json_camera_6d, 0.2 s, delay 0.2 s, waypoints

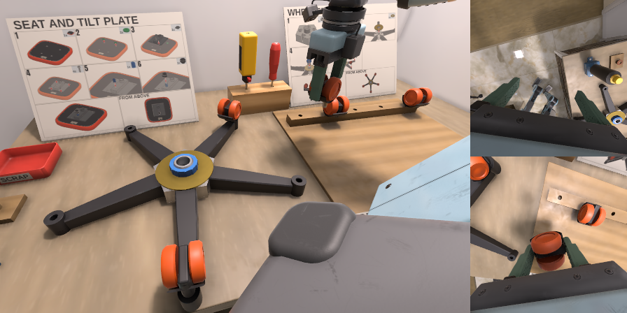R 196 -147 493, 3 74 67, 77 -45 46, 57. L -437 118 -3, 0 76 65, 21 -64 74, 110. Base. Head -52 40. Camera 363, 0 -76 -65
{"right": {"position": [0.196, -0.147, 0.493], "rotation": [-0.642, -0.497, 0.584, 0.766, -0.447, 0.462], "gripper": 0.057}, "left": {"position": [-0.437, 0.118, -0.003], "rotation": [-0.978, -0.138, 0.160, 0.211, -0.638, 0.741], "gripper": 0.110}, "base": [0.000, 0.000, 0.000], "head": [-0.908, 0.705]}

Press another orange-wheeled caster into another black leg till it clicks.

{"right": {"position": [0.136, -0.072, 0.452], "rotation": [-0.168, -0.636, 0.753, 0.986, -0.120, 0.119], "gripper": 0.047}, "left": {"position": [-0.437, 0.118, -0.003], "rotation": [-0.977, -0.140, 0.163, 0.215, -0.637, 0.740], "gripper": 0.110}, "base": [0.000, 0.000, 0.000], "head": [-0.906, 0.700]}
